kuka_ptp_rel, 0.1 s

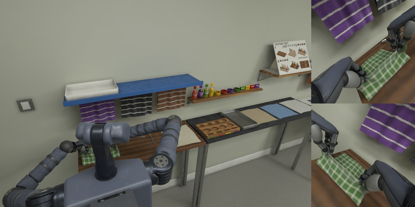R joints 99 40 -114 106 42 -38 83, 603 -87 948, 15 23 -96, 95 24 20, 0, tips 14 44 124, 22 50 126, 4 51 127, -13 47 121, -28 49 109. L joints 54 36 -55 103 42 -62 42, 606 80 948, 13 -24 -96, -94 29 -19, 0, tips 14 -42 125, 22 -50 126, 2 -48 126, -13 -47 122, -28 -49 109. Torso joints 685. Base. Camera -493 20 1816, 83 -33 -45, -38 -93 -1

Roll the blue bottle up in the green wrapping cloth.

R: PTP_REL {A1 1.64, A2 -1.89, A3 -1.82, A4 -3.31, A5 8.56, A6 1.65, A7 -6.16}
L: PTP_REL {A1 1.71, A2 -1.34, A3 -0.34, A4 -3.13, A5 2.89, A6 -1.75, A7 -1.77}
SET_torso({t1 -0.9})
